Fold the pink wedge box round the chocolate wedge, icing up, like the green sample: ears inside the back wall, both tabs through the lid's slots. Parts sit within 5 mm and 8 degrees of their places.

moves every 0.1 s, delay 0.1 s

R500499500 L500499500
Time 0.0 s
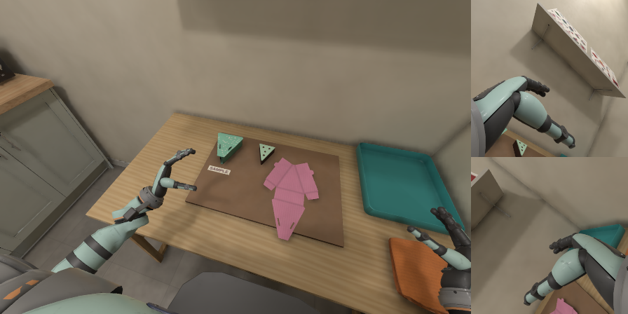C548 R595593290460483590590511542081t513490603i518589604m503590605e563616176 L472599329598483506513541410081t513510603i518411604m503411605e397611243

B500499495
B498497481
B496494463
R502499499 L502498499 B495491449
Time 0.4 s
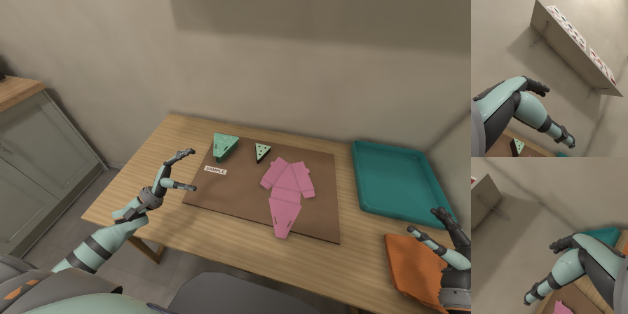C548 R595593290460484590590511542081t513490603i518589604m503590605e564616177 L472599328598483506513541410081t513510603i518411604m503411605e397611241

B495489441
B495489439
B495490443
B495492454
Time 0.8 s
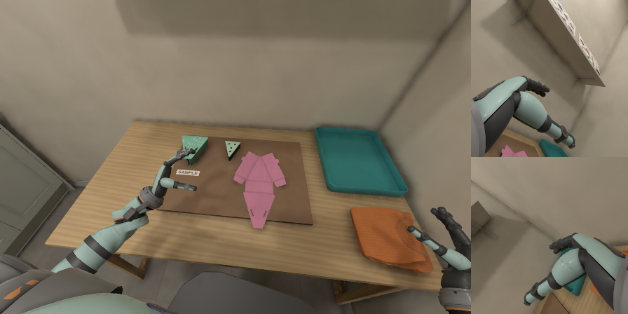C548 R595593290460483590590511542081t513490603i518589604m503590605e564616178 L472599329598483506513542410081t513510603i518411604m503411605e396611242

B497494469
hold
hold
hold
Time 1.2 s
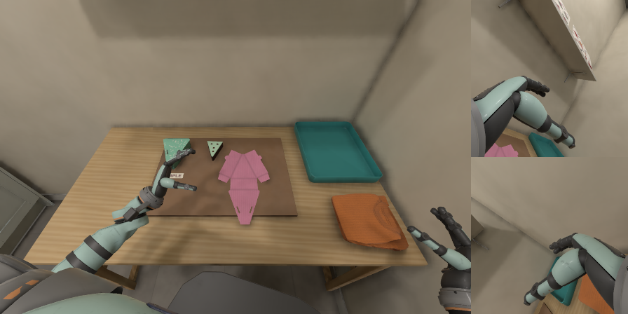C548 R595593290460483590590511542081t513490603i518589604m503590605e563616177 L472599329598483506513542410081t513510603i518411604m503411605e397611244

hold
hold
hold
hold
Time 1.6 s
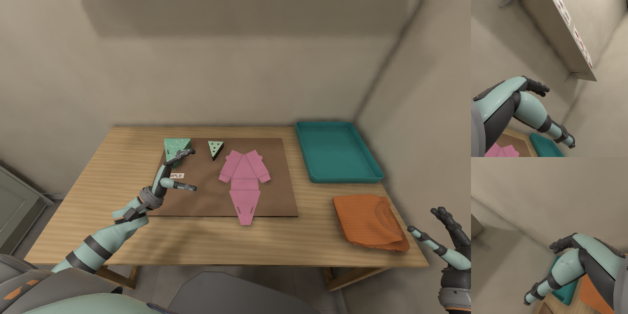C548 R595593290460483590590511542081t513490603i518589604m503590605e564616176 L472599328598483506513541410081t513510603i518411604m503411605e397611243

Re491503505
Re480507511
Re474509516
Re471509519
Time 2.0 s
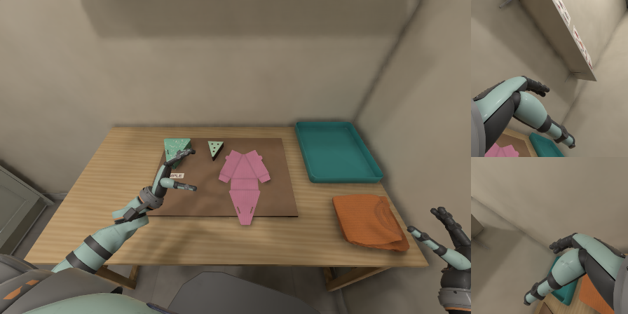C548 R595593290460483590590511542081t513490603i518589604m503590605e559618178 L472599329598483506513542410081t513510603i518411604m503411605e397611243

Re478506515
hold
hold
R491501519500495494500t500502501i500498501m500498500e520504506 L503498512500498505500t500498501i500502501m500502500
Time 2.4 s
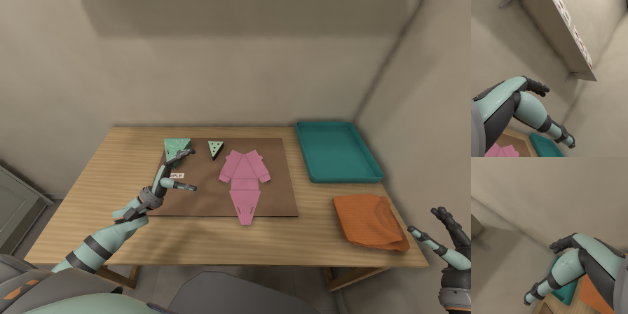C548 R595593290460483590590511542081t513490603i518589604m503590605e551620184 L472599328598483506513541410081t513510603i518411604m503411605e397611243

R480502539500491487500t500507501i500493501m500492500e541507514 L504498523501497510500t500493501i500507501m500508500
R476502547499490484500t500506501m500499500e547507522 L505499528501497512500t500494501m500501500
R475502547499489484500t500511503i500493502m500495501e540507530 L506500529500496512500t500489503i500507502m500505501
R475502546500489484500t500502500i500499500m500498500 L505500529500496512500t500498500i500501500m500502500
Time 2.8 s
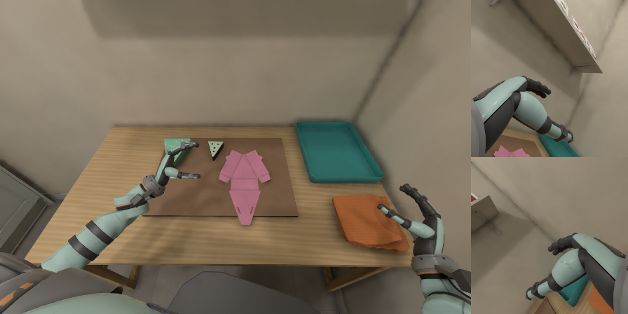C548 R586594306447493584585495553076t513496605i518582606m503586605e564623190 L474599338599497510510544411075t513504605i518418606m503414605e395610251

R475502545500489484500t500503500i500497500m500496500 L504499527500496512500t500497500i500503500m500504500
R475502545499489484500t500500499i500499499m500496500 L504498526501496512500t500500499i500501499m500504500
R475502545499489484500t500501499i500499499m500496499 L505499526501496512500t500499499i500501499m500504500
R475503545499489484500t500513501i500493501m500495500 L505500527501496513500t500488501i500507501m500505500
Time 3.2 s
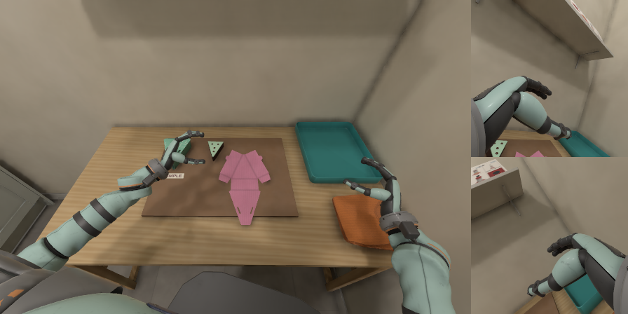C548 R575596325433507574571476566068t513500605i518579606m503581606e578625207 L476600351598514515507547412068t513500605i518421606m503419606e393606263

R475504545499489484500t500500499i500499500m500499500 L505500527500496513500t499500500i500501500m500501500
R475504545499489485500t500498499 L505501526500496512500t500502500
R474504544500489485500t500494499i500503499 L505502525501496512500i500497499
R474506544500489484500 L505503526501496512500
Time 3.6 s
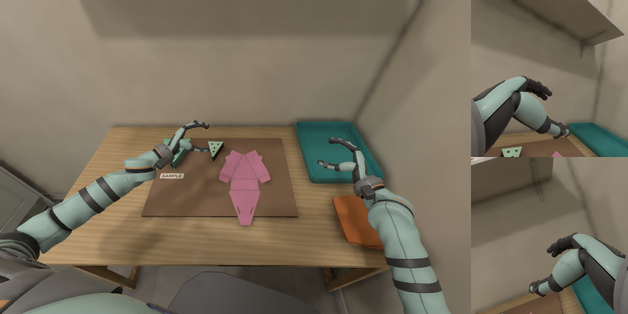C548 R563599345425524562552462577064t513502604i518578606m504579605e590620228 L478602363592532521503548413064t513498605i518422606m504421606e391599276

R474507544499489484500 L505504526501496512500
R474509545499490484500e512468556 L505506525500496512500
R474510545500490484500e506463557 L505507525500496512500
R474511545500489484500e496461557 L505508526501496512500
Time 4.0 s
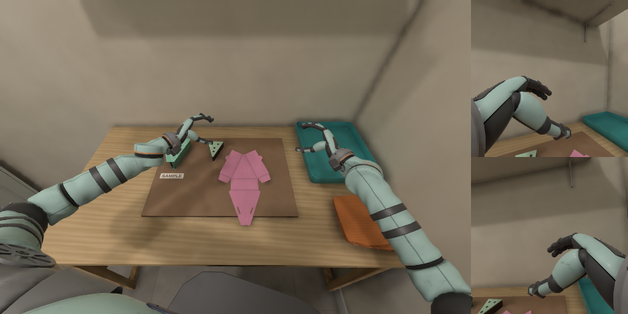C548 R551604365424542549528453584066t513500604i518579605m503579605e598608251 L480605375584548526499549413066t513500605i518421605m504421606e392592289

R477512546499490483500e474470553 L505509526501496512500
R477512546499490483500e452477551 L506510525501497513500
R475511541500490485500e445472548 L505509523501497512500
R482507523500494491500e463477531 L502504514500497507500
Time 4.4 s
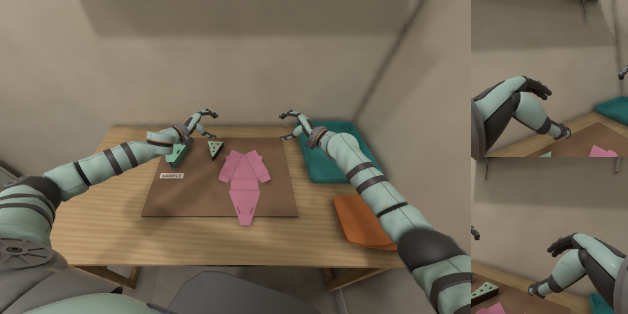C548 R540610384429560537503450587066t513500604i518579605m503579605e588595274 L482611387572562531495550414066t513500605i518421605m504421606e397586300

R493501506
hold
hold
L502498498
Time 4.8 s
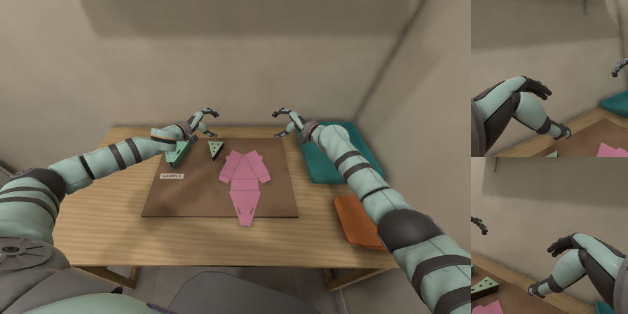C548 R538612388431564534497450587066t513500604i518579605m503579605e579589281 L482612389569564533494550414066t513500605i518421605m504421606e399584303

hold
R500498499
R501497498
R501497497
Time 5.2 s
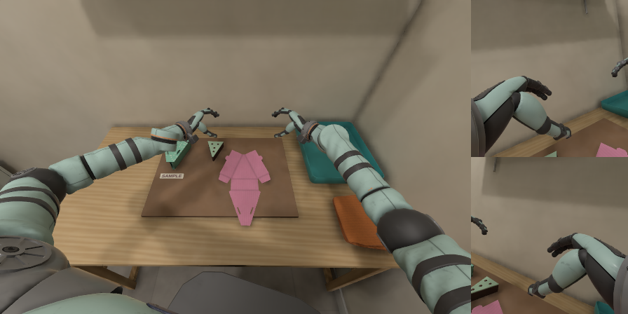C548 R537612388431564535497450587066t513500604i518579605m503579605e579589281 L482612389569564533494550413066t513500605i518421605m504421606e399584303

hold
hold
hold
R500500498 L500501499
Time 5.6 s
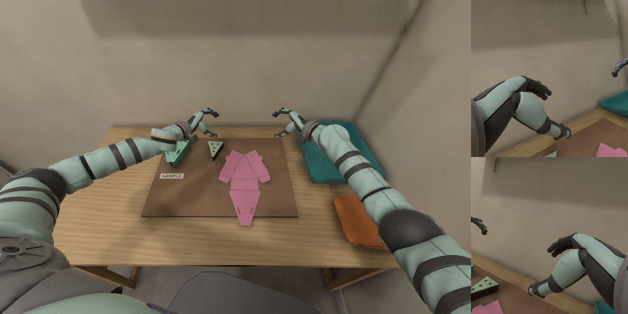C548 R538612388431564535497450587066t513500604i518579605m503579605e579589281 L482612389569564533494550414066t513500605i518421605m504421606e399584303

R500505498e496509501 L501506499e502510500
R501512498e495520501 L501512499e502520500
R501520499e495527501 L501519499e502528499
R501523500500500500500e495528502 L501523499e503532498
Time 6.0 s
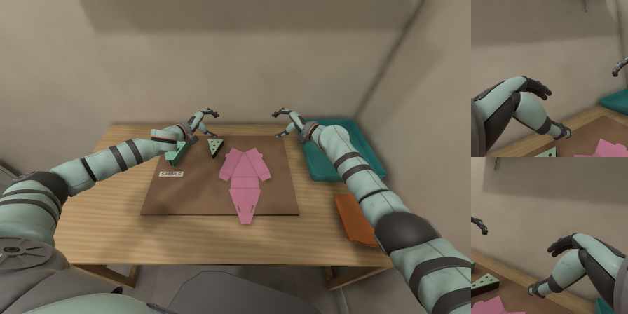C548 R537613387431564535497450587066t513500604i518579605m503579605e578590280 L482613388569564533494550413066t513500605i518421605m504421606e400584302

R501523499e497528501 L501523499e502530499
R501519498e501527501 L500520498500500500500e501526500
R500517498e502525501 L501517498e501525501
R500518498e502525502 L501517498e501525501
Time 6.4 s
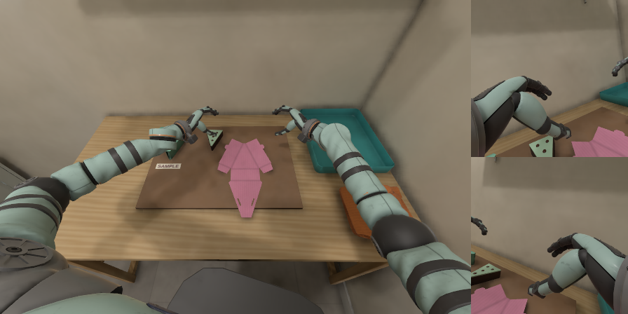C550 R536613384431564534497451587066t513500604i518579605m503579605e576593277 L481614385569565532494549413066t513500605i518421605m504421606e399587297

R501518498500500500500e502526502 L501518499e501525501
R501517498e503526502 L501518499e501525501
R501517499e503525502 L501518499e501525501
R500518498e503526502 L500517499500500500500e501526501
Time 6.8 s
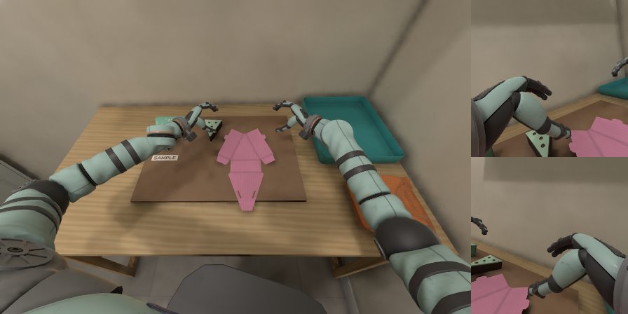C552 R535613380432565534497451587066t513500604i518579605m503579605e576595273 L480613381569565532494550413066t513500605i518421605m504421606e398589294

R500517498e504526502 L500517498e500526501
R500516498e505526502 L501517498e501527501
R501515498e505526502 L501515499e501527501
R501511498e507525503 L501511499e500525501
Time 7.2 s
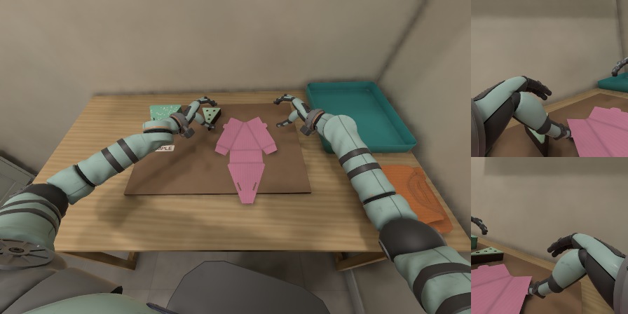C554 R533611375432565534497451587066t513500604i518579605m503579605e577596269 L478611376569565532495549413066t513500605i518421605m504421606e396590289

R500503498e506517503 L500504498e500519501
R500497498501500500500 L500498498501500500500e501509500
Le502502500
hold
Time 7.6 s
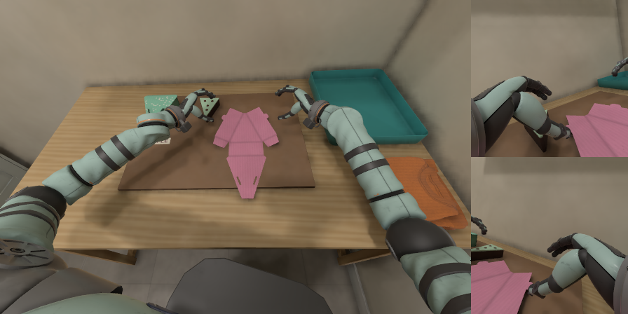C555 R532607372432565534497450587066t513500604i518579605m503579605e579598266 L477607373569565533495550413066t513500605i518421605m504421606e394592285

hold
hold
Le500496504
Le496488507
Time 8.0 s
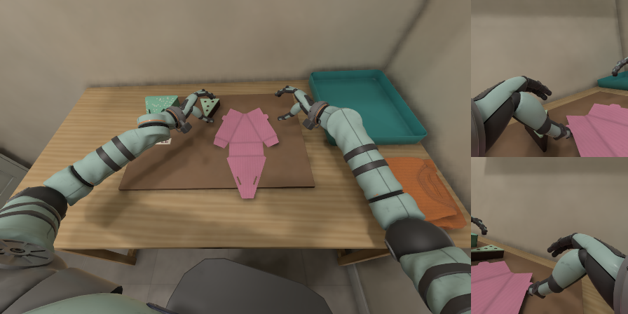C555 R532607373432564535497450587066t513500604i518579605m503579605e579598267 L477607373569564533495550414066t513500605i518421605m504421606e395592285

Le493482510
Le494481511
Le495481511
Le496481511
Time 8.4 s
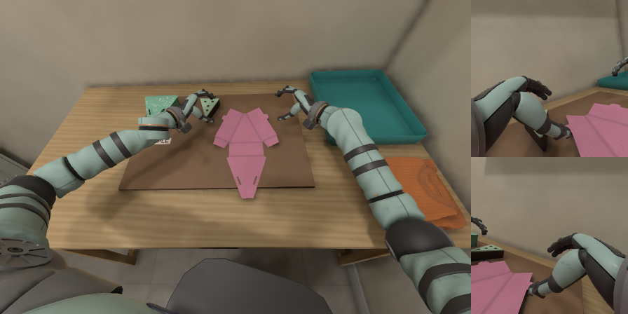C555 R532607373432564534497450587066t513500604i518579605m503579605e579598266 L477607373569564533495550414066t513500605i518421605m504421606e392586288

Le497481511
Le499484509
hold
hold
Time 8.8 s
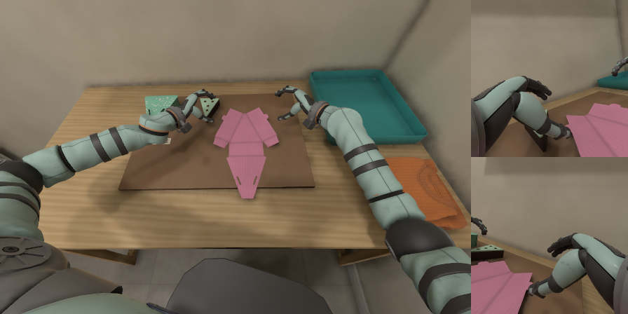C555 R532607373432564534497450587066t513500604i518579605m503579605e579598266 L477607373569564533495550414066t513500605i518421605m504421606e390578292

hold
hold
Re503496502
Re511491504
R500498498e517487505
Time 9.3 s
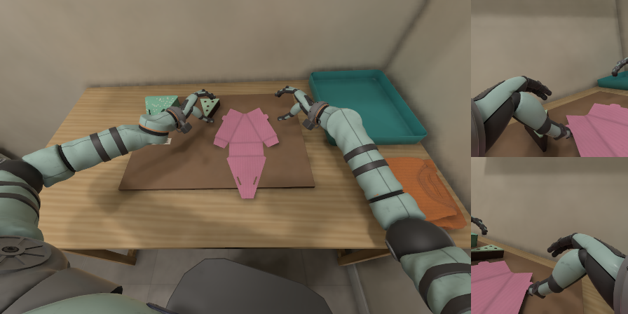C555 R532607373432564534497450587066t513500604i518579605m503579605e580598267 L477607373569564533495550414066t513500605i518421605m504421606e390577292

Re517485506
Re514484506
hold
hold
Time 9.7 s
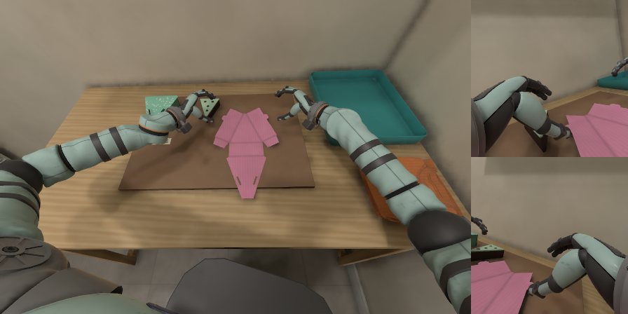C555 R532607373432564535497450587066t513500604i518579605m503579605e587591268 L477607373569564533495550414066t513500605i518421605m504421606e390577292

R500500498 L500500498
R500510497 L500509497
R499521496 L501519497
R498523496 L502522497
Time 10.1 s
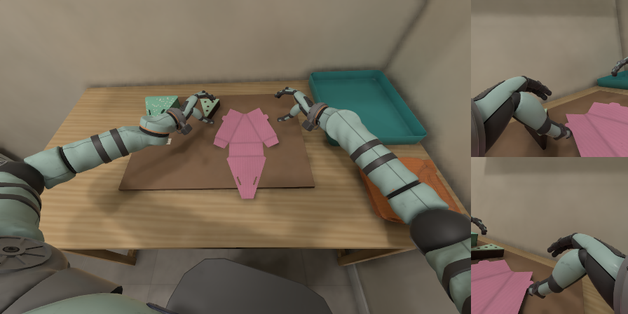C555 R532610373432564534497450587066t513500604i518579605m503579605e587592268 L477610373569564533495550413066t513500605i518421605m504421606e391579291

R497520496 L503520497
R496513496 L504513497
R495506495 L505506496
R498501491 L504501490
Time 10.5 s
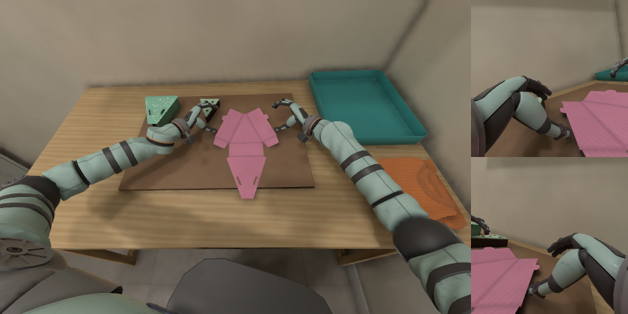C555 R531619371432564534497450587066t513500604i518579605m503579605e582597266 L478618372569564533495550414066t513500605i518421605m504421606e394588289

R499499485 L502499484
R499498481e517501491 L501498482
R501497482 L501498483
R503495490 L498496491t502501499
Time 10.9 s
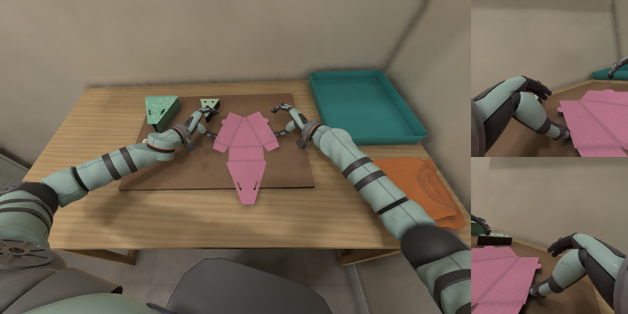C555 R530619366432564535497450587066t512500604i518579605m503579605e586598263 L479619367569565533494550413066t512500605i518421605m504421606e392589285

R506492497 L497492497
R508488497 L509487491502498502500e499492507
R509487494 L525483481503496504500t499500500
R509490488 L535489473504495506500
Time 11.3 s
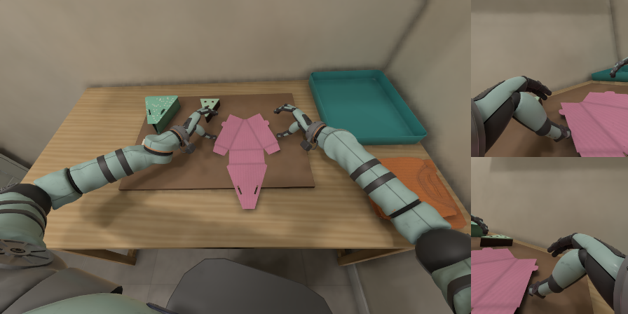C555 R532617364432564534497450587066t513500604i518579605m503579605e591597261 L480616363568565534495551414066t513500604i518421605m504421606e391587285

R508495483 L541498469505494507500
R507499480 L542503468506493507500e534536500
R506499482 L539503470505493506500e536534498
R504499488 L524501481503496504500e525521498
